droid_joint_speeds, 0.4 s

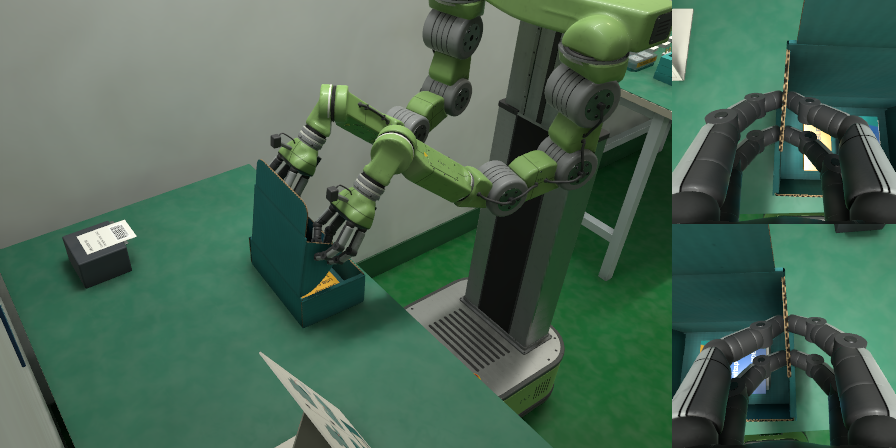R joints -11 -2 66 66 27 -110 136, 654 -119 973, 64 -2 -77, -4 -100 -1, 0, tips 19 -4 144, 18 8 146, -18 10 145, -18 -2 144. L joints -13 -2 69 60 27 -107 133, 661 99 972, 64 -1 -77, -3 -100 0, 0, tips 19 6 145, 18 -6 146, -18 -8 145, -18 4 145. Torso joints 623. Base. Camera 1207 929 1830, -45 -65 -62, -83 56 1

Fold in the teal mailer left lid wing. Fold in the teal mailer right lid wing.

[-0.14, -0.77, -0.37, 0.88, -0.76, 1.21, -0.38, 1.00, 0.000, 0.000, 0.000, 0.000, 0.000, 0.000, 0.000, 0.000, 0.000, 0.000, 0.002, -0.002, -0.12, -0.82, -0.34, 0.91, -0.72, 1.21, -0.37, 1.00, 0.001, 0.002, 0.003, 0.000, 0.002, -0.003, 0.000, -0.003, 0.003, 0.000, 0.000, 0.000, 0.000, 0.000, 0.000, 0.000]
